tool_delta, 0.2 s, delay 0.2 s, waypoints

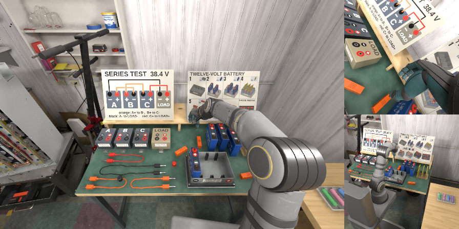R 114 515 522, 0 100 0, -34 0 94, 44, tips 13 11 105, 18 68 106, 3 68 106. Base. Camera 689, 0 65 76, 100 0 0

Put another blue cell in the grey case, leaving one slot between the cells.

R470494499500500570499i500499500m500499500 B501501500
